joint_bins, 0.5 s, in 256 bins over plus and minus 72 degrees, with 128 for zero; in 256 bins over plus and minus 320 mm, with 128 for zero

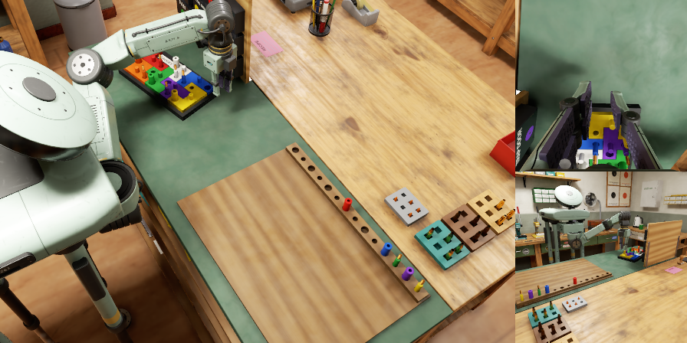R joints -79 115 73 93 -117 -105 52, 652 214 1034, 0 1 -100, -96 -29 0, 24. Torso joints 593. Base. Camera 130 -726 2079, 35 48 -81, 84 -54 4

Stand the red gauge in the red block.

157 130 126 129 126 128 94 56 128 128 128 128
